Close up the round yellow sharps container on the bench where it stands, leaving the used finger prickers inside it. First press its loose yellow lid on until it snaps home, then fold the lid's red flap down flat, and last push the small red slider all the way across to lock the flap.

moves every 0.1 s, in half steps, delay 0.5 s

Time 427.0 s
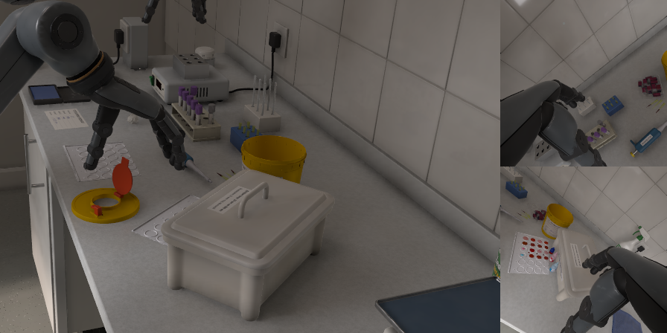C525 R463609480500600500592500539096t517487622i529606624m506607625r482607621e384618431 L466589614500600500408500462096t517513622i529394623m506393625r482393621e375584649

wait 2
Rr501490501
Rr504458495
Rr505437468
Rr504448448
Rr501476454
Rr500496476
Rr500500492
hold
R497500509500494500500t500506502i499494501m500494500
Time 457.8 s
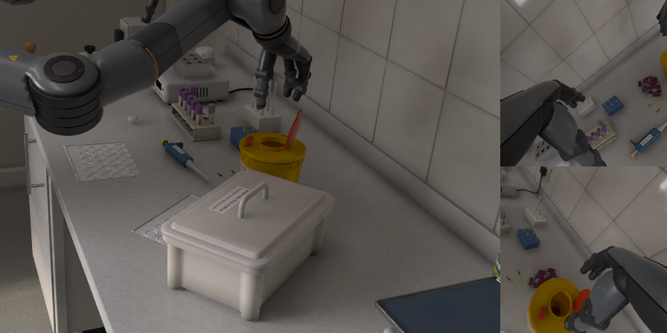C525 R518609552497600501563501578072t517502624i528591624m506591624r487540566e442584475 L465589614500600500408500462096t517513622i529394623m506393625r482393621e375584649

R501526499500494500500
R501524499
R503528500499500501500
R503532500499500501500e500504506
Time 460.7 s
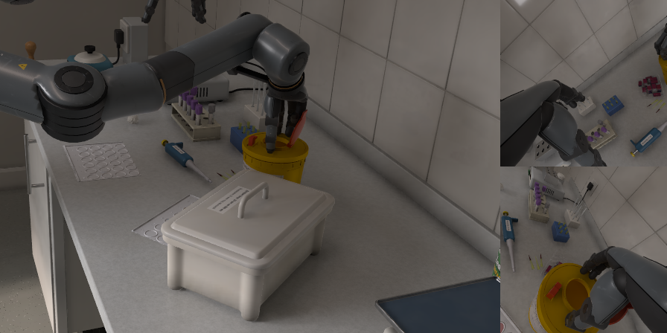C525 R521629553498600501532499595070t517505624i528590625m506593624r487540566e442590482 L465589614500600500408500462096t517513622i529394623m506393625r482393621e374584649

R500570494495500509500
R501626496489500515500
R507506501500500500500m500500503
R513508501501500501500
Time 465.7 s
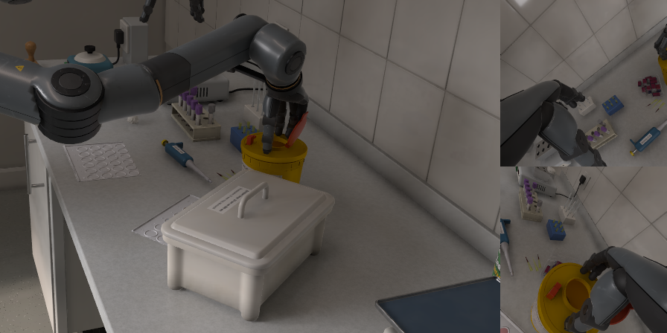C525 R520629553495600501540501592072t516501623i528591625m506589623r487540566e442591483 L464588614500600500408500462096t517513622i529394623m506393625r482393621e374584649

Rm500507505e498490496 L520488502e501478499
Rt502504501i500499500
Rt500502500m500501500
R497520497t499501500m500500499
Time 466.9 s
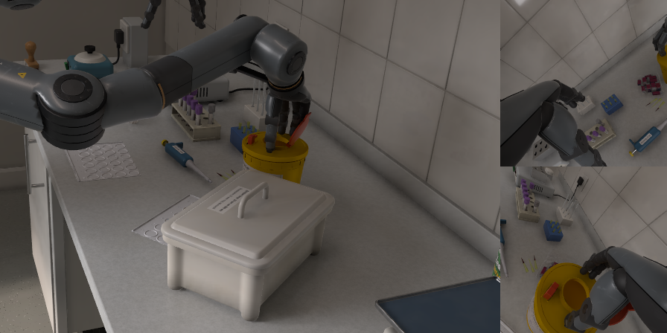C525 R522628553497600503540499592070t518505624i527589625m506595625r487540566e442593482 L465592614500600500408500462096t517513622i529394623m506393625r482393621e375587649

R499524501499500501500t499483500i501512500m500504500
R501532501
R500534500497500503500t500494500i500504500m500505501
R501534499t500495500m500506501
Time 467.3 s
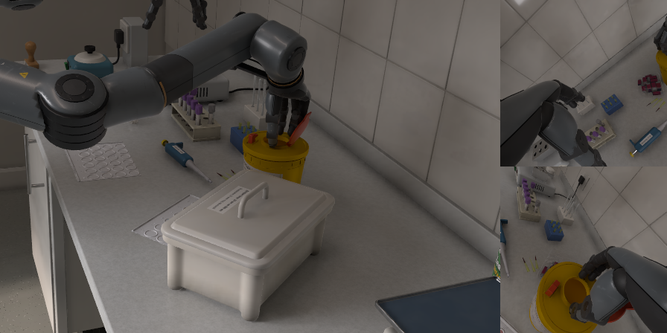C525 R521628553497600501539500592047t517520623i527580625m506588625r487540562e442592481 L466592614500600500408500462096t517513622i529394623m506393625r482393621e375587649

Ri500503499m500507501
R501534499t501495499i500504499
Rm500508501 L507504501
R501526499t501496500m500509502
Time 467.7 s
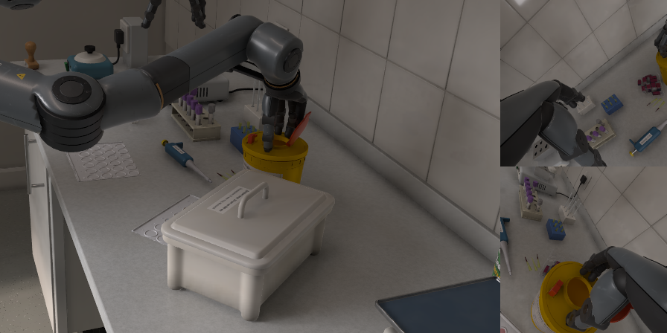C525 R520629553498600501539500592065t517506624i527589625m506587624r487540566e442593481 L465591614500600500408500462096t517513622i529394623m506393625r482393621e375586649

R501514499i500502500m500510502
R501502499m500510502
R500492500i500499500m500510502
R502492504
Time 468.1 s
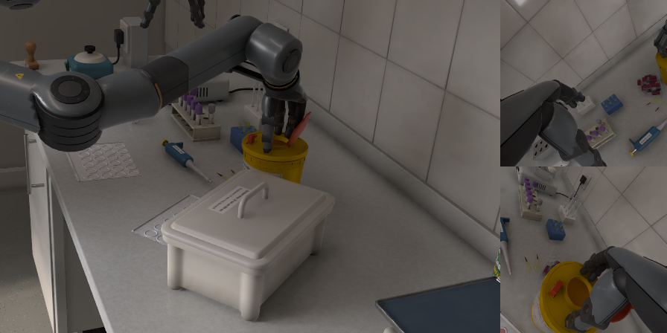C525 R520629553498600501539500592068t516504624i528590625m506587623r487540567e442593481 L465591614500600500408500462096t517513622i529394623m506393625r482393621e375587649

R502498507500498500500t500501500i500498500m500501500
R500506506t500502500m500495499
R500516503m500493499
R500516500t499502500 L500502500
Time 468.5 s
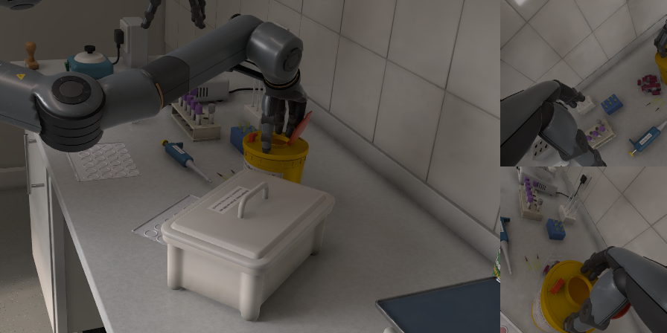C525 R520628553497600500539501592075t517500624i528593624m506591624r487540567e442593481 L465592614500600500408500462096t517513622i529394623m506393625r482393621e375587649

R499514499m500495500
Rm500494500 L501502501
hold
Rt500501500m500493501
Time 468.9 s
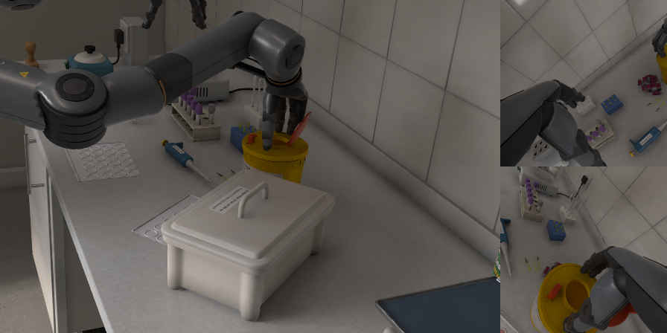C525 R520628554497600500539502592077t517500624i528591624m506597625r487540567e442593482 L466592614500600500408500462096t517513622i529394623m506393625r482393621e375587649

hold
Rm500493501
R501502499500500500500t500501500m500494501
hold
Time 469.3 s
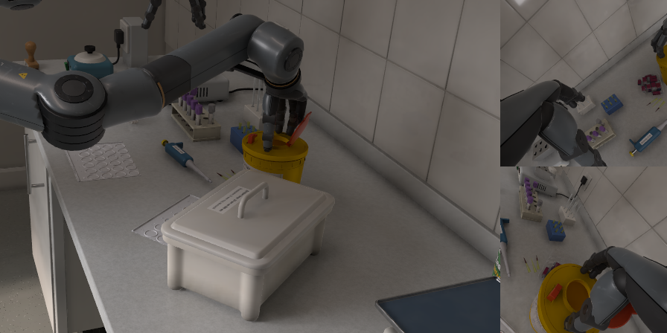C525 R520629555498600501539500592074t517502624i528591624m506594624r487540567e442593482 L465592614500600500408500462096t517513622i529394623m506393625r482393621e374587649

Rm500496501
hold
Rm500499500 L500500500
hold
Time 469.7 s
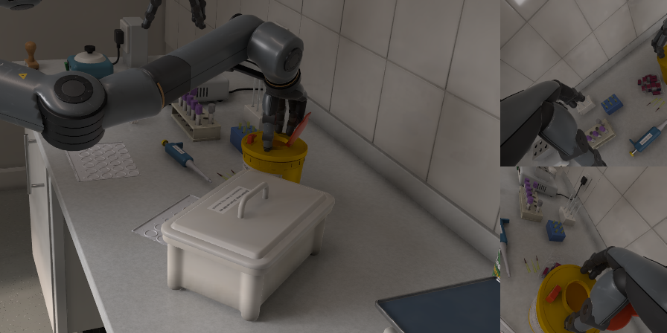C525 R520629555498600501539500592073t517502624i528591624m506592624r487540567e442593482 L465592614500600500408500462096t517513622i529394623m506393625r482393621e375587649

Rm500501500
R500510497499500501500t500499500
R498514496m500501500
Rm500502500
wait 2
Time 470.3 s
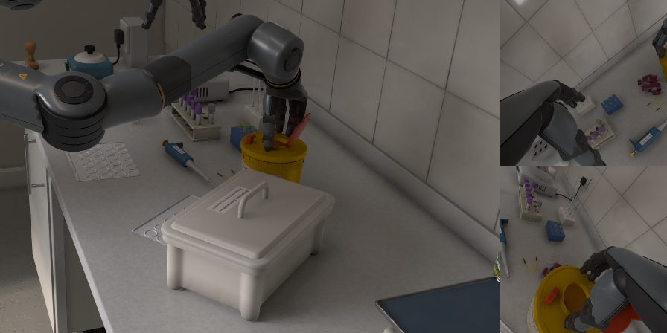C525 R521628555498600501539500592070t517503624i528591624m506588625r487540567e442593482 L466592614500600500408500462096t517513622i529394623m506393625r482393621e375587649

R500500497m500502501
R498488496
R497486492
R495490487
R494502489
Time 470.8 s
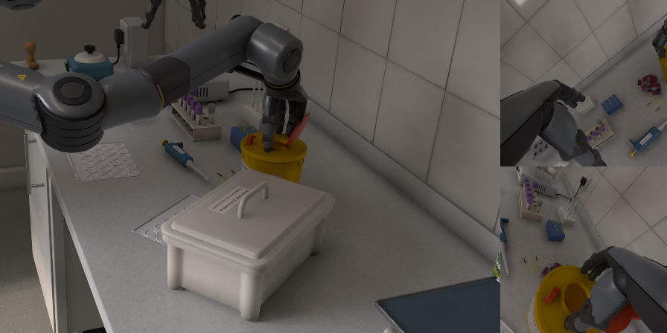C525 R520629555499600501539499592071t517503624i528591624m506590624r487540567e442594482 L465592614500600500408500462096t517513622i529394623m506393625r482393621e375587649

R498510496
R500516500
R501518501500500503500
R499514501
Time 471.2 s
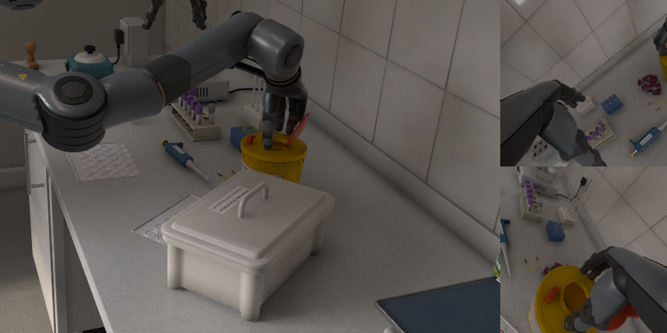C525 R520627553498600501539500592073t517502624i528591624m506592625r487540567e442593481 L466592614500600500408500462096t517513622i529394623m506393625r482393621e375587649

hold
R500514500
hold
R499524499t500501500
